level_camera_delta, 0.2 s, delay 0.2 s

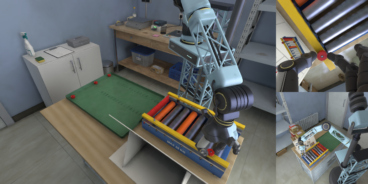R 299 585 379, 5 100 1, 97 -5 24, 27, tips 0 -26 175, 30 95 176, 0 24 178, -30 95 176. Base. Camera 715, 0 60 80, 100 0 0

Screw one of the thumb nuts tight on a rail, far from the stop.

R499483500500500500503t500498500i500500500m500502499r500500500 B500500500
